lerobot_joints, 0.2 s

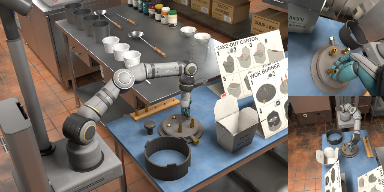R joints -24 66 -53 48 34 94 135, 579 -1 954, 28 17 -94, -80 -50 -33, 8, tips 11 29 105, 20 52 105, 5 47 105. Torso joints 575. Base. Camera -234 -1020 1906, 42 72 -55, 85 -53 -5
{"j1.pos": -23.9, "j2.pos": 65.5, "j3.pos": -52.6, "j4.pos": 48.5, "j5.pos": 34.3, "j6.pos": 94.4, "j7.pos": 135.4, "grip.pos": 10, "thumb_x.pos": 11.5, "thumb_y.pos": 28.8, "thumb_z.pos": 104.7, "index_x.pos": 19.5, "index_y.pos": 51.8, "index_z.pos": 105.1, "middle_x.pos": 4.7, "middle_y.pos": 47.1, "middle_z.pos": 105.1, "t1.pos": 574.8, "forward.pos": 0.0, "left.pos": 0.0, "turn_left.pos": 0.0}

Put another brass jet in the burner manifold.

{"j1.pos": -22.0, "j2.pos": 66.5, "j3.pos": -52.2, "j4.pos": 45.9, "j5.pos": 36.9, "j6.pos": 96.4, "j7.pos": 144.0, "grip.pos": 11, "thumb_x.pos": 11.4, "thumb_y.pos": 27.8, "thumb_z.pos": 104.7, "index_x.pos": 19.5, "index_y.pos": 52.6, "index_z.pos": 104.9, "middle_x.pos": 4.7, "middle_y.pos": 48.0, "middle_z.pos": 104.8, "t1.pos": 574.8, "forward.pos": 0.1, "left.pos": -0.1, "turn_left.pos": 0.0}
